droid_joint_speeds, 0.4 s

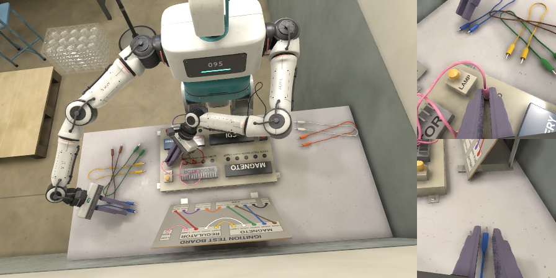R joints 78 53 -113 34 -18 78 69, 550 -426 47, 23 70 -68, 95 -31 0, 20. L joints 79 -7 -108 101 -147 58 76, 362 -236 56, 40 -56 -73, -81 -59 1, 10. Torso joints 338. Base. Camera 653 -1 1017, -37 -6 -93, 6 99 -9

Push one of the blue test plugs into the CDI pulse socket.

[-0.17, -0.16, 0.05, -0.31, 0.06, 0.10, -0.09, 0.86, 0.00, 0.00, 0.00, 0.00, 0.00, 0.00, 0.00, 1.00, 0.000, 0.000, 0.000, 0.000]
